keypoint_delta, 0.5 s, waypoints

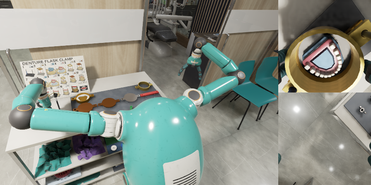R 404 548 943, 0 100 0, -95 0 32, 126, tips 0 -75 146, 12 74 147, -12 74 147. L -510 749 682, 0 100 0, 80 0 -59, 103, tips 0 62 146, 12 -58 147, -12 -59 147. Base. Camera 810, 5 61 79, 100 -8 0

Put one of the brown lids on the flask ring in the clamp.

R500500500 L500500500514500490486500510t500508500i500490500m500490500
